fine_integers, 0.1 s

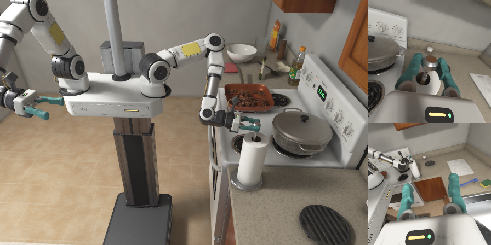R 431 -65 1415, 7 98 -19, 100 -6 8, 72. L 221 586 1220, 17 98 -7, 99 -17 0, 28. Camera 1064 344 1838, -81 -4 -59, -5 100 0
43146,-6519,141500,-13708,-13767,-12145,7200,22087,58597,122024,-13923,-11713,-12970,2822

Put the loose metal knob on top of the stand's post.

43158,-6514,141530,-13694,-13767,-12157,7200,22077,58620,121009,-13932,-11728,-12956,39
